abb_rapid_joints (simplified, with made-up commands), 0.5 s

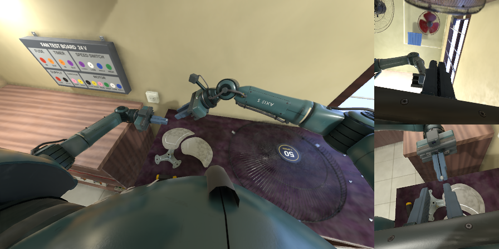R joints 76 19 -85 89 -79 45 -32, 464 120 1040, -1 77 -64, 100 1 0, 24. L joints 31 43 -38 67 143 -81 -108, 475 196 965, 1 -100 -4, 100 0 9, 2. Torso joints 469. Base. Head 11 49. Camera 106 16 1394, 65 13 -75, 20 -98 0
T_ROB_R: MoveAbsJ [76.3,19.5,-84.8,89.2,-78.9,44.6,-31.7], v10, fine, tool0;
T_ROB_R: g_MoveTo 23.9;
T_ROB_L: MoveAbsJ [30.7,43.0,-38.4,66.6,142.5,-80.7,-107.6], v10, fine, tool0;
T_ROB_L: g_MoveTo 2.0;
Set_torso [469.2];
Set_base [0.0,0.0,0.0];
Set_head [11.5,48.7];

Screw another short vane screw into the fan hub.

T_ROB_R: MoveAbsJ [73.2,9.3,-86.9,78.8,-81.7,41.3,-32.8], v150, fine, tool0;
T_ROB_L: MoveAbsJ [30.2,43.4,-37.8,65.3,145.2,-82.5,-103.2], v30, fine, tool0;
T_ROB_L: g_MoveTo 0.0;
Set_base [-0.1,0.0,0.0];
Set_head [11.5,48.5];
